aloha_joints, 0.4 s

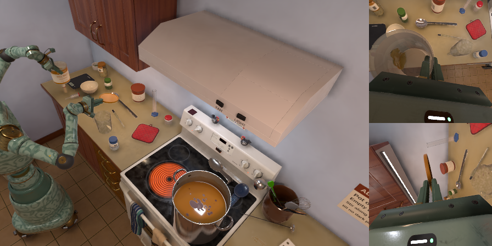R joints 64 60 -35 121 62 -72 -28, 579 -277 360, 95 19 -26, -26 -5 -97, 8. L joints 128 31 -85 98 -122 108 19, 507 101 418, 55 -11 -83, -25 -97 -4, 6. Torso joints 373. Base. Camera 64 -1486 1375, 54 48 -69, 72 -70 7
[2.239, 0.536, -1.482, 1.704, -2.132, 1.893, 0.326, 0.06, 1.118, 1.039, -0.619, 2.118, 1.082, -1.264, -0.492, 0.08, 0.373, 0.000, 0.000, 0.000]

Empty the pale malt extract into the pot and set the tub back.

[2.188, 0.541, -1.494, 1.712, -2.161, 1.847, 0.352, 0.00, 1.118, 1.038, -0.619, 2.117, 1.082, -1.264, -0.492, 0.00, 0.373, 0.000, 0.000, 0.000]
